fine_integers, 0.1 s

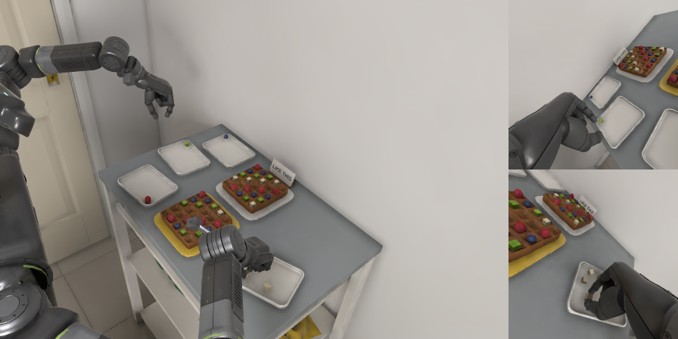R 483 -191 30, 0 0 -100, 96 29 0, 2, tips 15 33 124, 16 57 126, 6 43 70, -10 41 62, -22 39 56. L 490 338 174, 0 0 -100, -99 17 0, 9, tips 15 -30 125, 15 -64 126, 7 -44 74, -10 -40 66, -21 -39 60. Base. Camera 145 -672 827, 44 63 -63, 85 -53 6
48328,-19109,3037,18659,25256,47,180,1491,3330,12447,1590,5696,12588,648,4325,6992,-1026,4062,6189,-2162,3950,5626,49047,33768,17426,-20171,24008,22,863,1474,-3011,12487,1517,-6378,12580,654,-4371,7415,-1009,-3995,6584,-2126,-3926,5981,0,0,0

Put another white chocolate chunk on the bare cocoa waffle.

48336,-16954,6026,19009,25012,27,0,1582,3850,12292,1675,5153,12435,647,4425,6805,-1049,4076,6156,-2097,3997,5573,49072,33791,17508,-20166,24004,8,865,1465,-2987,12486,1504,-6365,12578,644,-4384,7365,-1015,-3990,6575,-2096,-3929,5998,-8,-8,0
